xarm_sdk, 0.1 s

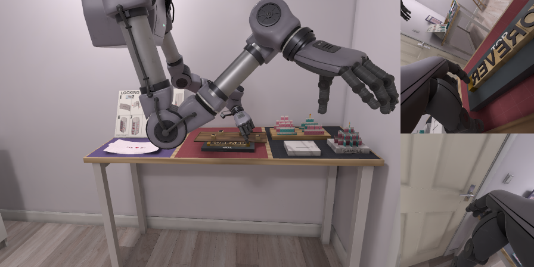R 464 -351 354, 32 -2 -95, 60 -76 23, 96, tips 15 -12 123, 26 105 124, 5 106 125, -16 106 122, -40 102 103. L 415 419 41, 40 -14 -90, 7 99 -12, 46, tips 15 -6 124, 25 -91 125, 5 -44 74, -11 -40 66, -27 -37 59. Base. Camera 178 -827 462, 0 96 -29, 100 -2 -6
right.set_servo_cartesian([464.3, -350.7, 353.9, 166.5, -13.5, 41.5])
right.set_gripper_position(850)
right.move_thumb(15.0, -12.0, 123.1)
right.move_index(25.9, 105.4, 124.4)
right.move_middle(5.0, 106.3, 125.3)
right.move_ring(-16.1, 106.2, 121.7)
right.move_little(-39.7, 102.0, 103.2)
left.set_servo_cartesian([414.7, 419.2, 41.0, -172.3, 24.2, 179.2])
left.set_gripper_position(411)
left.move_thumb(15.0, -5.8, 124.0)
left.move_index(24.5, -90.8, 124.6)
left.move_middle(5.0, -43.6, 74.3)
left.move_ring(-11.3, -40.1, 65.7)
left.move_little(-27.0, -37.4, 59.3)
base.move(0.0, 0.0, 0.0)

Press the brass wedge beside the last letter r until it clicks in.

right.set_servo_cartesian([463.7, -352.6, 354.4, 166.5, -13.4, 41.5])
left.set_servo_cartesian([413.5, 416.4, 21.0, -173.7, 24.2, 179.0])
left.set_gripper_position(386)
left.move_thumb(15.4, -6.3, 123.9)
left.move_index(24.0, -84.6, 125.9)
left.move_middle(5.0, -43.5, 73.7)
left.move_ring(-11.6, -40.8, 65.6)
left.move_little(-27.2, -37.5, 59.2)
base.move(0.1, -0.1, 0.0)
